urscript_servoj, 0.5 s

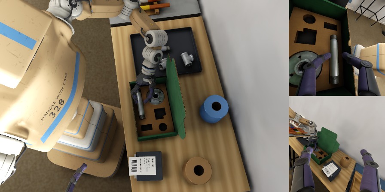R joints -31 47 53 141 -47 29 145, 306 -265 348, 56 82 -7, 80 -52 29, 126, tips 0 -74 146, 0 74 147. L joints 45 44 -56 99 -66 2 162, 344 135 58, -3 -68 -73, -84 -39 39, 29, tips 0 23 145, 0 -23 146. Torso joints 527. Base. Camera 446 -231 1181, -8 33 -94, 97 26 1
servoj([-0.5492, 0.8155, 0.9284, 2.4575, -0.8266, 0.5064, 2.5319]) # right
rq_move(0) # right
set_thumb([0.000, -0.074, 0.146]) # right
set_index([0.000, 0.074, 0.147]) # right
servoj([0.7811, 0.7609, -0.9780, 1.7328, -1.1454, 0.0341, 2.8244]) # left
rq_move(196) # left
set_thumb([0.000, 0.023, 0.145]) # left
set_index([0.000, -0.023, 0.146]) # left
set_torso([0.527])
set_base([0.000, 0.000, 0.0000])

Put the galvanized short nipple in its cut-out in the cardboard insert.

servoj([0.8256, 0.7795, -0.9422, 1.8109, -1.2006, 0.0500, 2.9183]) # left
rq_move(194) # left
set_thumb([0.000, 0.023, 0.146]) # left
set_index([0.000, -0.024, 0.146]) # left
set_base([0.000, 0.000, -0.0002])
